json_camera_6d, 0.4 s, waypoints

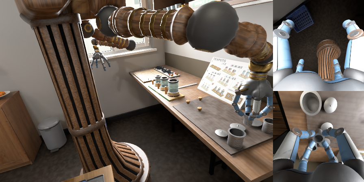R 542 108 697, 12 91 39, 41 -41 82, 41, tips 0 -30 178, 30 0 178, 0 31 178, -30 -1 179. L -400 -258 1631, 11 91 40, 80 -32 50, 195, tips 0 110 179, 110 0 179, 0 -110 179, -110 0 179. Base. Camera 570, -12 -91 -39
{"right": {"position": [0.542, 0.108, 0.697], "rotation": [-0.905, -0.060, 0.421, 0.408, -0.407, 0.817], "gripper": 0.041, "thumb": [0.000, -0.030, 0.178], "index": [0.030, 0.000, 0.178], "middle": [0.000, 0.031, 0.178], "ring": [-0.030, -0.001, 0.179]}, "left": {"position": [-0.400, -0.258, 1.631], "rotation": [-0.586, -0.261, 0.767, 0.802, -0.320, 0.504], "gripper": 0.195, "thumb": [0.000, 0.110, 0.179], "index": [0.110, 0.000, 0.179], "middle": [0.000, -0.110, 0.179], "ring": [-0.110, 0.000, 0.179]}, "base": [0.000, 0.000, 0.000]}

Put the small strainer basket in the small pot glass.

{"right": {"position": [0.482, 0.022, 0.800], "rotation": [-0.906, -0.066, 0.418, 0.407, -0.405, 0.818], "gripper": 0.026, "thumb": [0.000, -0.025, 0.176], "index": [0.023, 0.000, 0.175], "middle": [0.000, 0.023, 0.175], "ring": [-0.022, 0.000, 0.176]}, "left": {"position": [-0.400, -0.258, 1.631], "rotation": [-0.586, -0.259, 0.768, 0.802, -0.320, 0.504], "gripper": 0.195, "thumb": [0.000, 0.110, 0.179], "index": [0.110, 0.000, 0.179], "middle": [0.000, -0.110, 0.179], "ring": [-0.110, 0.000, 0.179]}, "base": [0.000, 0.000, 0.000]}
